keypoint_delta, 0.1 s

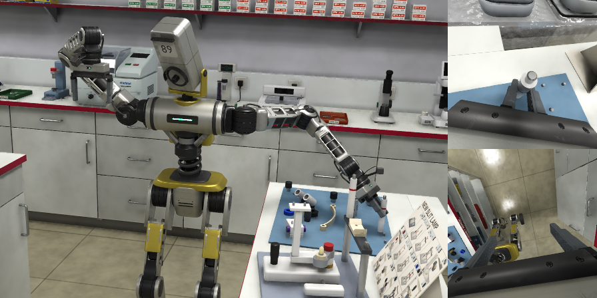R -431 363 1806, 0 100 0, -99 0 16, 110. L 616 757 1845, 59 71 -39, -56 0 -83, 20. Base. Camera 846, 1 28 96, 100 -4 0

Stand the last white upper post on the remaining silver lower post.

R500500500 L496472486511499517489499484 B500500500
